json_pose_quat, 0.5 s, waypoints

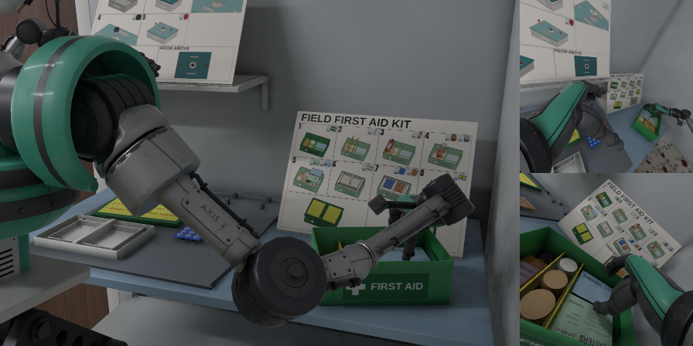R 487 -524 80, 31 15 -94, 85 39 35, 63, tips 15 7 124, 23 86 125, 6 86 125, -10 40 65, -21 39 59. L 439 34 386, -11 -83 -55, -98 17 -7, 96, tips 15 12 123, 21 -106 124, 4 -106 125, -13 -107 122, -28 -104 102. Base. Camera -470 -656 507, 87 39 -29, 41 -91 -1
{"right": {"position": [0.487, -0.524, 0.080], "rotation": [0.092, 0.531, 0.828, 0.153], "gripper": 0.063, "thumb": [0.015, 0.007, 0.124], "index": [0.023, 0.086, 0.125], "middle": [0.006, 0.086, 0.125], "ring": [-0.010, 0.040, 0.065], "little": [-0.021, 0.039, 0.059]}, "left": {"position": [0.439, 0.034, 0.386], "rotation": [0.343, 0.554, -0.684, 0.328], "gripper": 0.096, "thumb": [0.015, 0.012, 0.123], "index": [0.021, -0.106, 0.124], "middle": [0.004, -0.106, 0.125], "ring": [-0.013, -0.107, 0.122], "little": [-0.028, -0.104, 0.102]}, "base": [0.000, 0.000, 0.000]}

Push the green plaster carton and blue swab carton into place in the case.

{"right": {"position": [0.468, -0.531, 0.082], "rotation": [0.057, 0.540, 0.835, 0.091], "gripper": 0.022, "thumb": [0.015, 0.028, 0.124], "index": [0.023, 0.062, 0.126], "middle": [0.006, 0.062, 0.125], "ring": [-0.010, 0.040, 0.066]}}
